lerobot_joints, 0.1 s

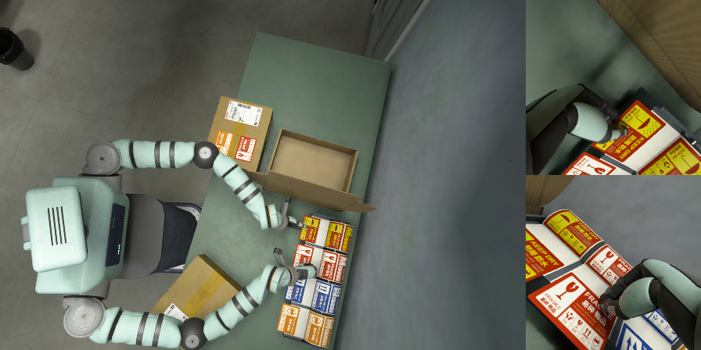R joints 81 30 -61 57 57 -61 78, 737 -92 87, 21 15 -97, 97 -10 20, 0, tips 12 33 104, 18 40 105, 3 41 105. L joints 88 28 -78 58 82 -63 -119, 719 49 72, 92 -23 -33, 32 -7 94, 2, tips 13 -32 105, 18 -45 106, 4 -48 105. Torso joints 232. Base. Camera 576 -6 1270, -1 20 -98, 100 3 -1
{"right_j1.pos": 80.7, "right_j2.pos": 30.0, "right_j3.pos": -61.0, "right_j4.pos": 56.9, "right_j5.pos": 56.5, "right_j6.pos": -60.6, "right_j7.pos": 77.6, "right_grip.pos": 0, "right_thumb_x.pos": 12.2, "right_thumb_y.pos": 32.9, "right_thumb_z.pos": 104.1, "right_index_x.pos": 18.3, "right_index_y.pos": 40.3, "right_index_z.pos": 104.9, "right_middle_x.pos": 3.1, "right_middle_y.pos": 40.8, "right_middle_z.pos": 105.1, "left_j1.pos": 87.6, "left_j2.pos": 27.6, "left_j3.pos": -77.6, "left_j4.pos": 58.5, "left_j5.pos": 81.6, "left_j6.pos": -63.1, "left_j7.pos": -119.4, "left_grip.pos": 3, "left_thumb_x.pos": 13.2, "left_thumb_y.pos": -31.8, "left_thumb_z.pos": 104.9, "left_index_x.pos": 17.7, "left_index_y.pos": -45.4, "left_index_z.pos": 105.9, "left_middle_x.pos": 3.7, "left_middle_y.pos": -48.3, "left_middle_z.pos": 105.2, "t1.pos": 231.7, "forward.pos": 0.0, "left.pos": 0.0, "turn_left.pos": 0.0}

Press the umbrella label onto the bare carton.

{"right_j1.pos": 80.6, "right_j2.pos": 29.8, "right_j3.pos": -61.0, "right_j4.pos": 56.6, "right_j5.pos": 56.3, "right_j6.pos": -60.3, "right_j7.pos": 77.5, "right_grip.pos": 0, "right_thumb_x.pos": 12.9, "right_thumb_y.pos": 36.4, "right_thumb_z.pos": 103.0, "right_index_x.pos": 18.3, "right_index_y.pos": 40.0, "right_index_z.pos": 104.7, "right_middle_x.pos": 3.1, "right_middle_y.pos": 40.8, "right_middle_z.pos": 105.1, "left_j1.pos": 87.6, "left_j2.pos": 27.5, "left_j3.pos": -77.6, "left_j4.pos": 58.5, "left_j5.pos": 81.6, "left_j6.pos": -63.1, "left_j7.pos": -119.3, "left_grip.pos": 0, "left_thumb_x.pos": 12.2, "left_thumb_y.pos": -37.1, "left_thumb_z.pos": 103.9, "left_index_x.pos": 17.7, "left_index_y.pos": -42.7, "left_index_z.pos": 105.7, "left_middle_x.pos": 3.7, "left_middle_y.pos": -43.2, "left_middle_z.pos": 105.2, "t1.pos": 231.7, "forward.pos": 0.0, "left.pos": 0.0, "turn_left.pos": 0.0}
